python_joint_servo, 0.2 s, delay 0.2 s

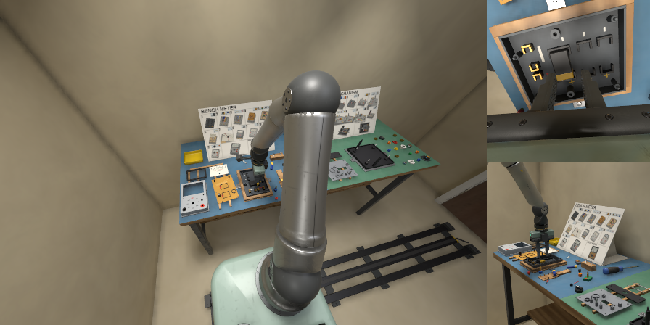R joints 17 31 12 121 -10 29 -80, 471 -50 59, 1 2 -100, 99 -14 1, 32. Torso joints 518. Base. Head -14 48. Camera 9 131 727, 64 -16 -75, -24 -97 0
arm.servo_j([0.300, 0.537, 0.207, 2.103, -0.179, 0.511, -1.398])
arm.gripper.move(0.032)
torso.move(0.518)
base.move(0.000, 0.000, 0.000)
head.move(-0.245, 0.845)

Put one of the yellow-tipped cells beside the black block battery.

arm.servo_j([0.225, 0.579, 0.018, 1.963, -0.006, 0.590, -0.906])
